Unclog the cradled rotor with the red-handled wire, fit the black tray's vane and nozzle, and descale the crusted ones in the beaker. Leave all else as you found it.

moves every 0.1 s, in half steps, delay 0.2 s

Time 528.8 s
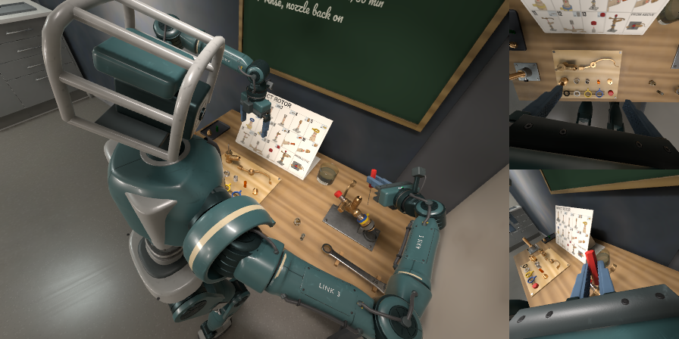C547 R607642383478535591597500523015e569625275 L507638437500600500566500425110e437568457

R498494504536498509500
R499496502530500506500
R500500500521500504500
R500502500512500504500
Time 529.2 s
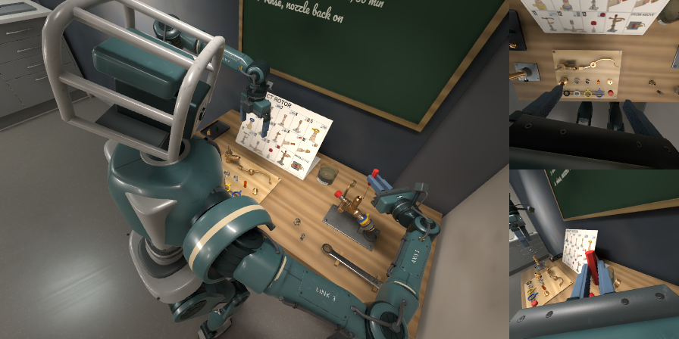C547 R607641383476511597597501524015e568631276 L507638437500600500566500425110e437568457

R500506500
R500510500
R500512500
R499512502
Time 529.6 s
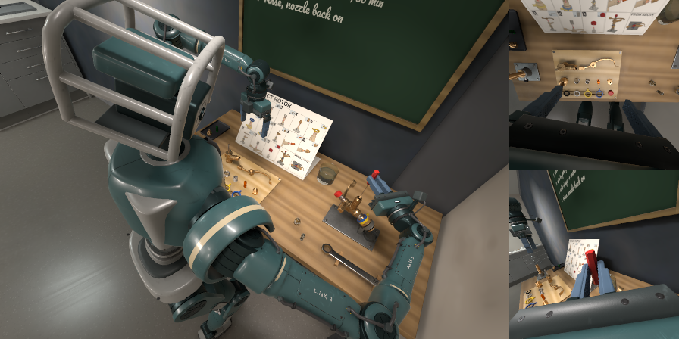C547 R607642383477500597597501523015e567636276 L507638437500600500566500425110e437568457

R499512502
R500512500
R500512500
R500512500
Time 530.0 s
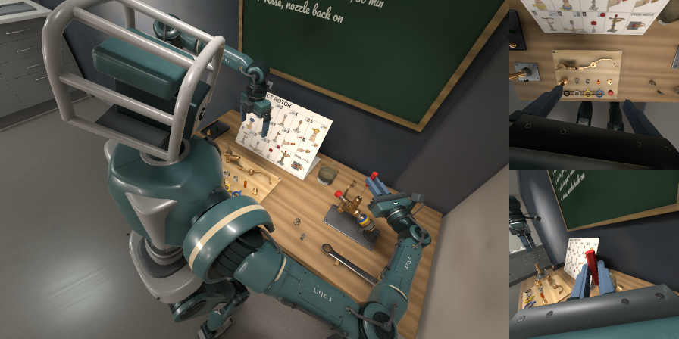C547 R606644383477500597597501523015e567636277 L507638437500600500566500425110e437568457

R500512500
R500510500
R500510500
R500512500
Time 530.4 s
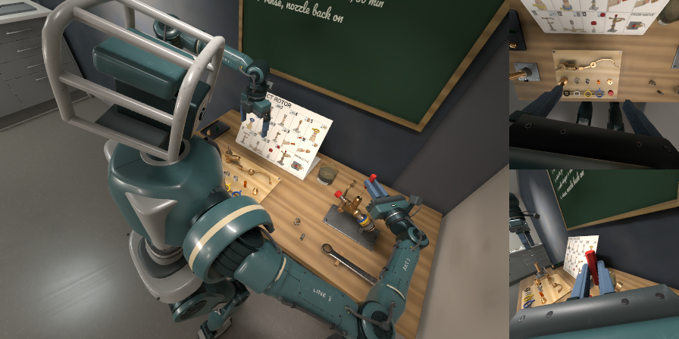C547 R607647383477500597597501523015e566638277 L507638437500600500566500425110e437568457

R500512500
R500512500
R500512500
R500510500
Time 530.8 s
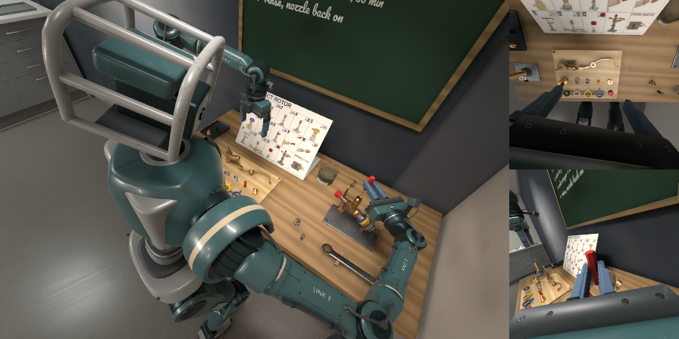C547 R607649383477500597597501523015e566638278 L507638437500600500566500425110e437568457

R500510500
R500512500
R500514500
R500514500500500500500
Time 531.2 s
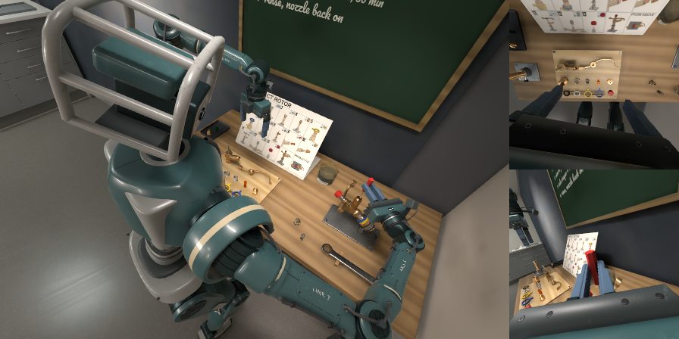C547 R606652383477500597597500523015e566640278 L507638437500600500566500425110e437568457

R500514500
R500512500
R500510500
R500506500
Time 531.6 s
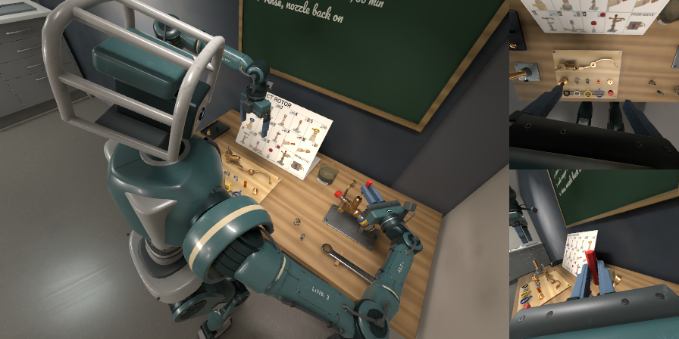C547 R606655383477500597597500523015e566641279 L507638437500600500566500425110e437568457

hold
hold
R500482500
R500462500
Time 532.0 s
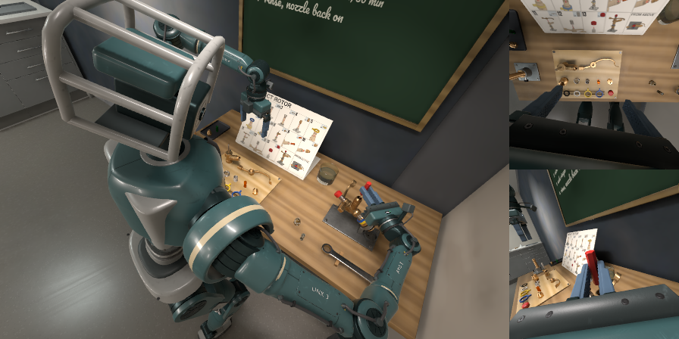C547 R606656383477500597597500523015e566641279 L507638437500600500566500425110e437568457

R500450500
R500446500
R496442504500500496500
R490444511499500488500
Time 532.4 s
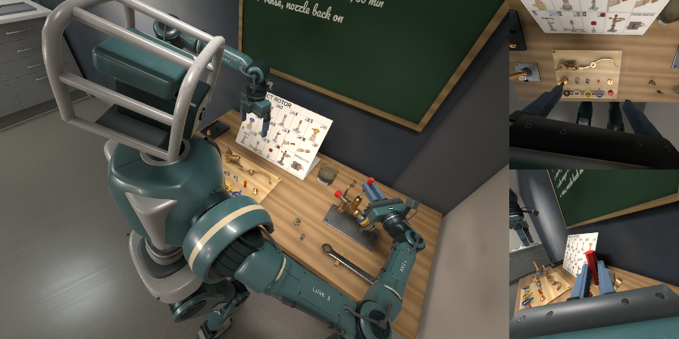C547 R607648383477500597597500523015e566637277 L507638437500600500566500425110e437568457

R477464529497498474500
R466488545493498456500
R461510550491494437500
R463522546489490425500
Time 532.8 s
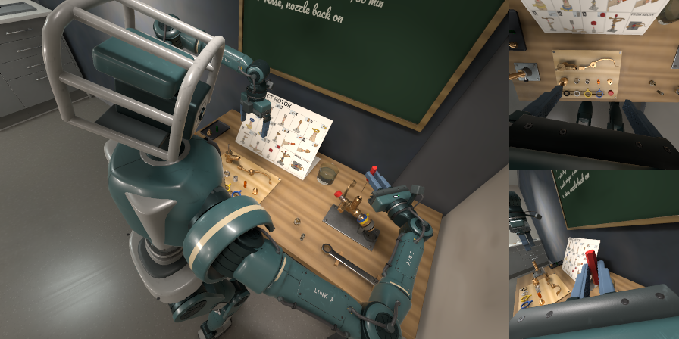C547 R603638388476505597596487524015e568633277 L507638437500600500566500425110e437568457

R466530541487486419500
R470530537488482418500
R471532535487476419500
R471534535486472421500
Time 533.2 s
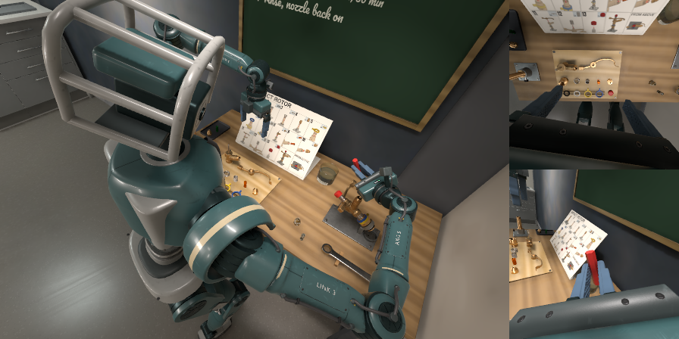C547 R596642397477524594577446533015e570631281 L507638437500600500566500425110e437568457

R474534534486466421500
R473536531485462423500
R475538528485458427500
R475540528483456431500e511480548
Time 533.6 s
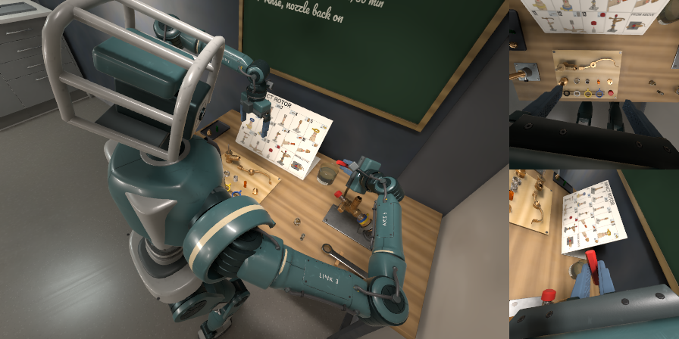C547 R590650404479547586524418551015e573628288 L507638437500600500566500425110e437568457

R478544527482452433500
R478544525483446436500
R480546521481442439500
R483548520481440444500
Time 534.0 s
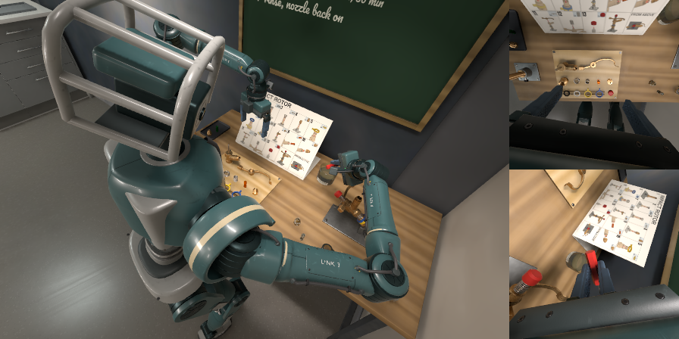C547 R584660411483570570455432557015e575624301 L507638437500600500566500425110e437568457

R483550516480438447500
R484550514478434451500
R487552513478432455500
R490552511479430458500
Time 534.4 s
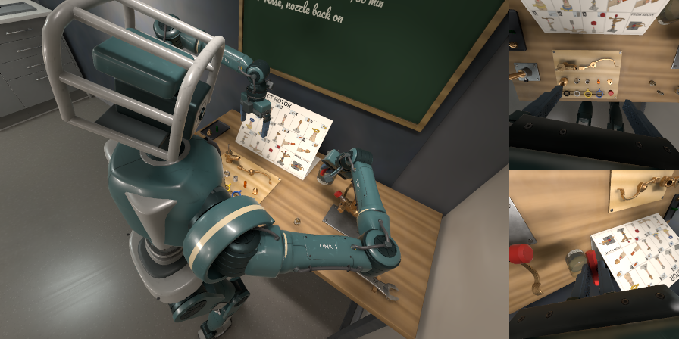C547 R580670415487585551411468532015e575623315 L507638437500600500566500425110e437568457

R490554506476426463500
R490554506474424467500
R493556505474424471500
R495558502473424478500
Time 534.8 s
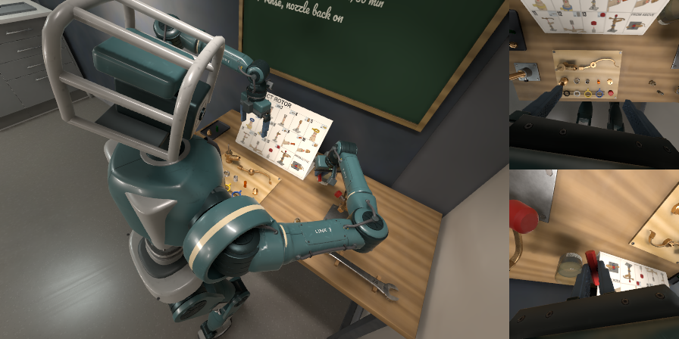C547 R578680417492595532401495489015e573623325 L507638437500600500566500425110e437568457

R496566500473428482500
R496572500478436486500
R497570501484456492500
R499562502490476497500
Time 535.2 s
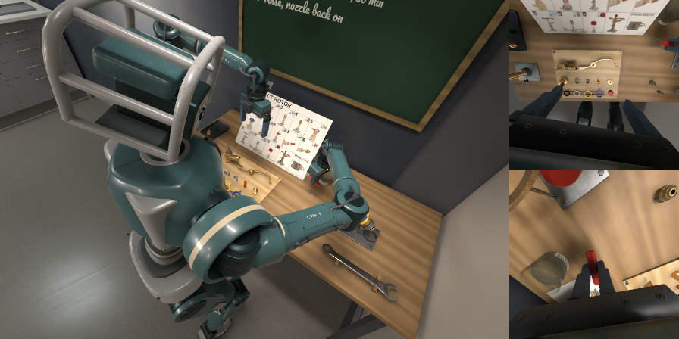C547 R576693418497600509422503437015e567625340 L507638437500600500566500425110e437568457

R499550502
R500538500
R501528498
R500520500
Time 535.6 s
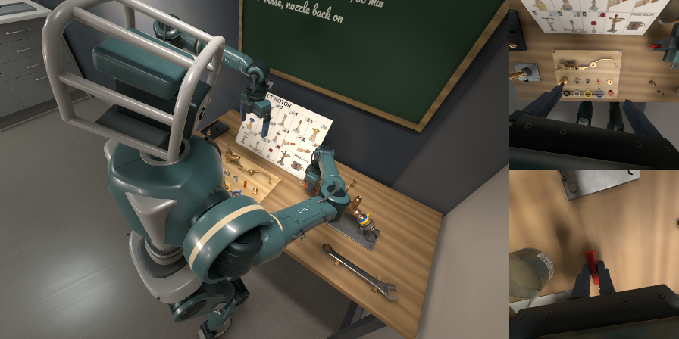C547 R576707418499600500438499421015e560631347 L507638437500600500566500425110e437568457

hold
hold
R500500500
hold
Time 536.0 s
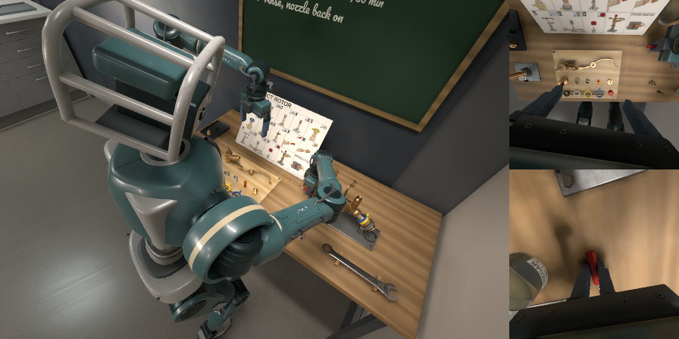C547 R576712418500600500438500421015e559633348 L507638437500600500566500425110e437568457

R500500500500500500513
hold
hold
hold
R500496500 L498502504500500500460
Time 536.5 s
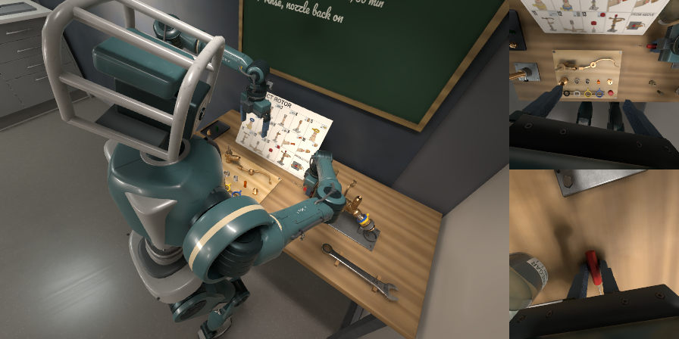C547 R576712418500600500438500421028e559633348 L507638437500600500566500425110e437568457

R500480500 L489510521500500500460
R499460497 L477520542500496500460
R493438487 L460534570500490500460e449550535
R488418476500498500500 L449544591500482500460e435572541
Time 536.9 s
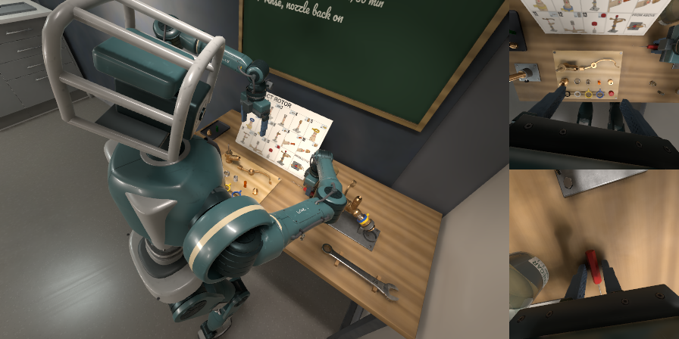C547 R576709418500600500438500421028e561631347 L506640440500600500567500425091e434570459

R480400463500494500500 L444552602500474500460e427572533
R474386453500492500500 L443554603500468500460e432572524
R473380448500488500500 L443554603500464500500e438566516
R472380445497486501500 L443554603502464501500e442560509
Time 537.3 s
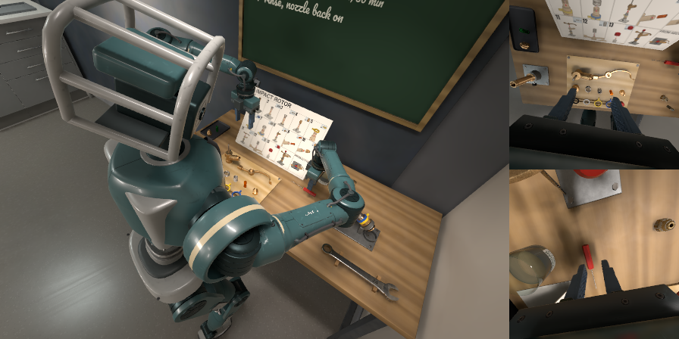C547 R572690412500600501441501420028e569620335 L495650460500600500577500437055e419586467

R471380447497484501500 L443556603502464501500e455552504
R471380447499484502500 L446558603502464501500
R472380445499484502500 L446560603500464500500
R472382445497486501500e503438459 L447562601501464498500
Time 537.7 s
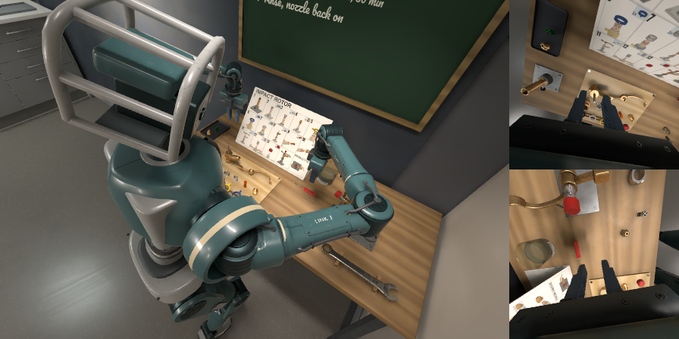C547 R566663400500600501449501414028e574607324 L482662482500600500592500460028e409597468

R471382447497486501500 L449566597503466499500e492534503
R471380447499484502500 L448570595502466501500
R471382447499484502500e489432463 L452578590500470500500
R472382445497484501500e479410458 L460580579503478499500
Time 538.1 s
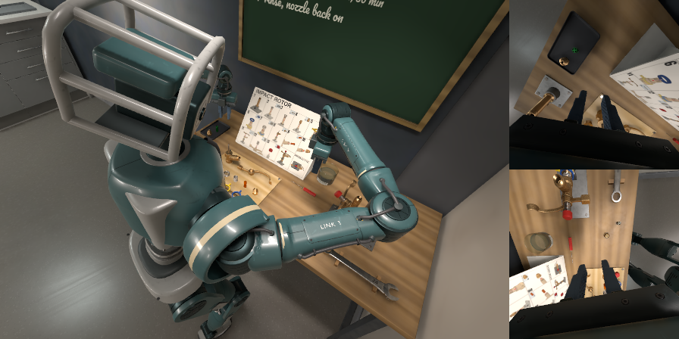C547 R561641390500600501458501409028e574598317 L471674502500600500598500483028e407603468

R472380445497484501500e467402454 L473572554503488499500
R471380447497486501500e458404454 L487558529
R473384448500490500500e453412456 L498532513500498500500
R473394451500492500500e450420457
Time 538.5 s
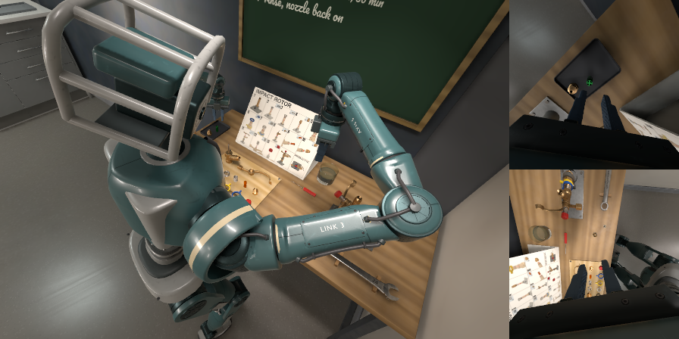C547 R555615379500600500469500405028e570580308 L462691518500600500600500500028e411609470

R478416460e455440468
R484440474e463456479
R493470487e479476489
Re493492496
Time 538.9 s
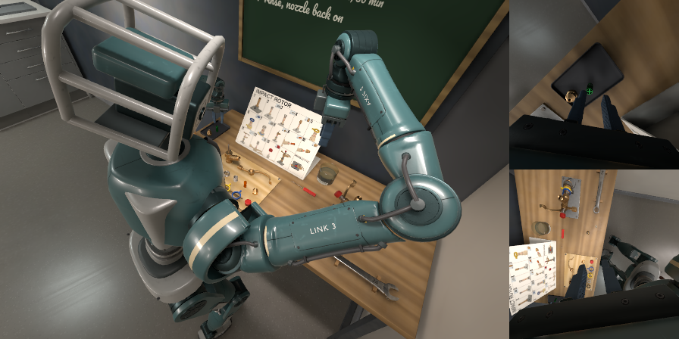C547 R548591368500600501475501403028e558561297 L461695519500600500600500501028e414611470

hold
hold
hold
L494508499501516498500
L490516497501532498500
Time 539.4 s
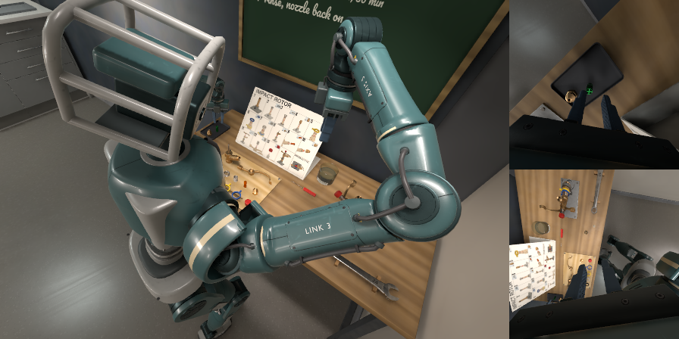C547 R548588367500600500475500403028e557560297 L462695519500600500600500501028e414610470

L488522496500542500500
L492524498500544500500
L496526500500528500500
L498528499
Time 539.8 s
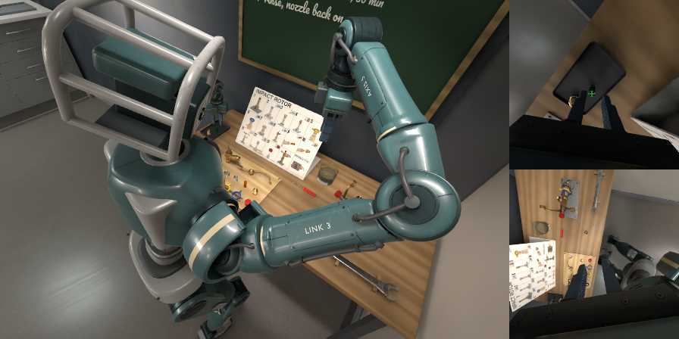C547 R548588367500600500475500403028e557560297 L460699519500600500597500476028e412612470

L500524500
L500520500500500500472
hold
L500504500
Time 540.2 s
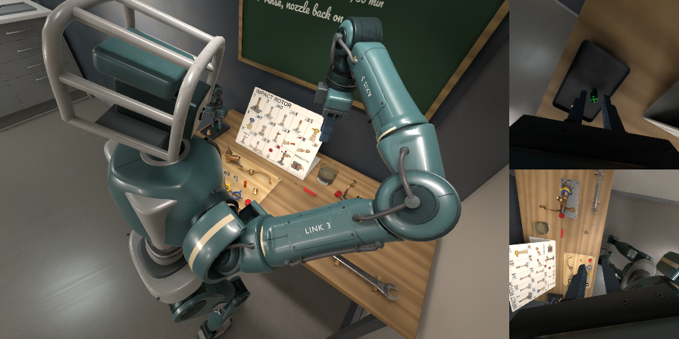C547 R548588367500600500475500403028e557560297 L459704519500600500595500469028e414615470

hold
L500500500
hold
hold
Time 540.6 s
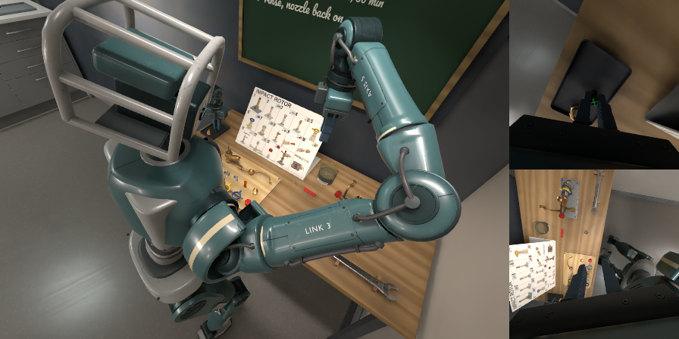C547 R548588367500600500475500403028e557560297 L459705519500600500595500468012e414615470

hold
L500482500
L501464498500502500500
R500500500 L506450483501510498500
L514444467500520500500
L524442447500536500500
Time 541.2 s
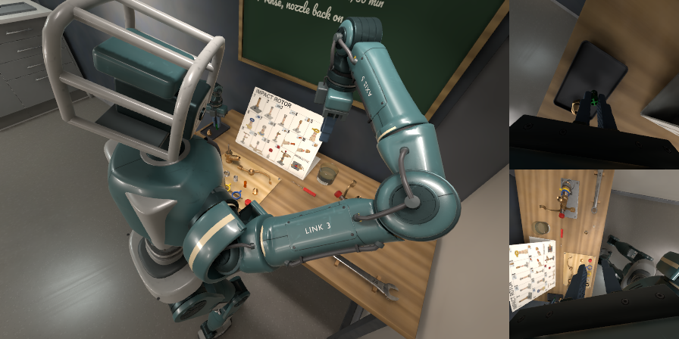C547 R548588367500600500475500403028e557560297 L460700518500600500594500467012e413613470

L529442434500550500500e471476492
L532446429500554500500e475478492
L530454432499548502500e485486495
L524466445499534502500e493488496
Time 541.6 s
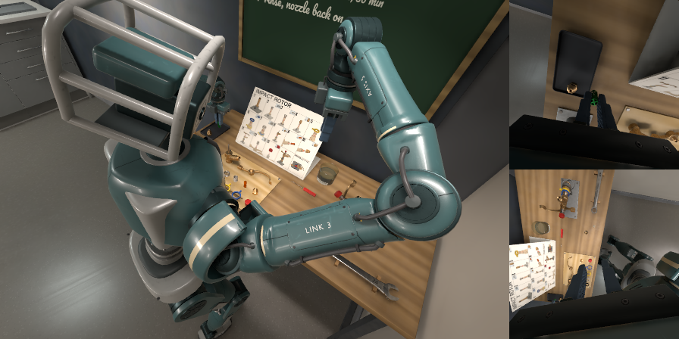C547 R548588367500600500475500403028e557560297 L465687506501600501580500441012e405608468

L518474460498518499500
L510486476498506499500
hold
hold
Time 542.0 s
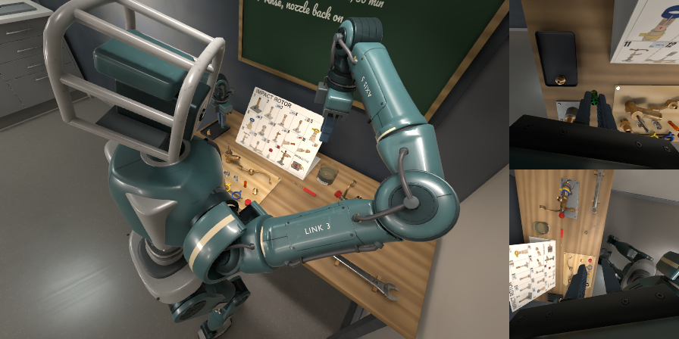C547 R548588367500600500475500403028e557561297 L470680495501600501566500425012e403605467

hold
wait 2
B500497497
B501491491
B502484485
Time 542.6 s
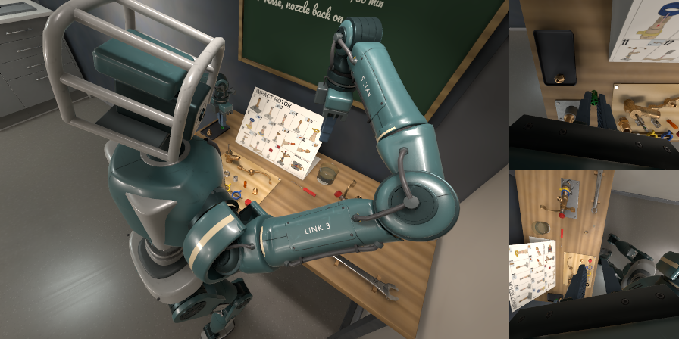C547 R548588366500600500474500403028e557561296 L470680495501600500566500425012e403605467

B503478480
B503473475
B503470471
B503467468
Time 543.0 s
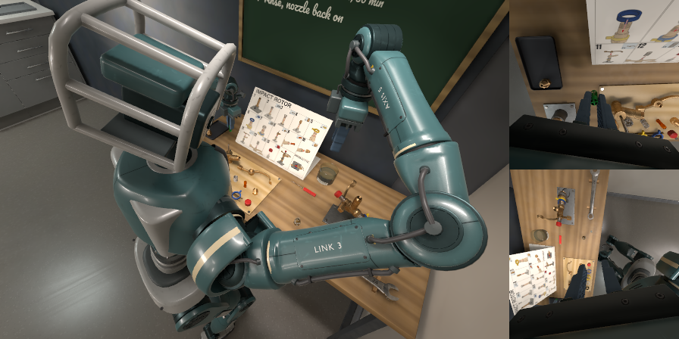C547 R555588357500600500470500405028e560561289 L483680489501600500562500422012e412605465

B503466467
B503465467
B503466468
B503469470
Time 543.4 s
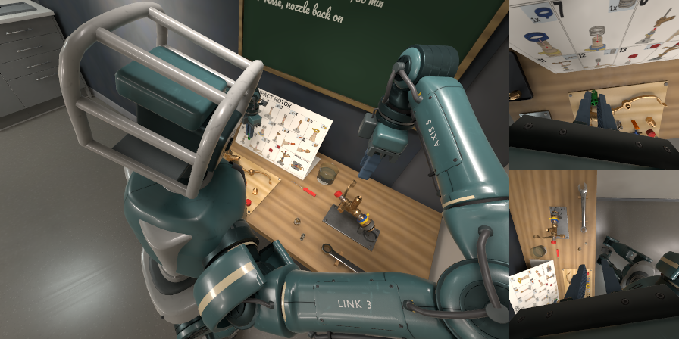C547 R567588333500600500460500409028e565561263 L510680472500600500553500415012e440605456

B502473474
L499500502 B502477478
B502482483
B501488488
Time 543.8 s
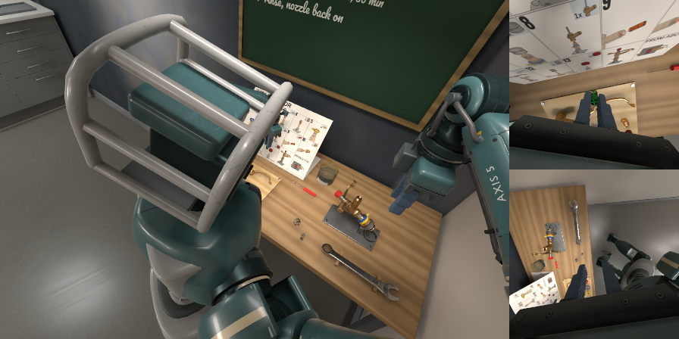C547 R574588316500600500453500412028e566561249 L528680459500600501547500412012e454605449

hold
hold
hold
hold
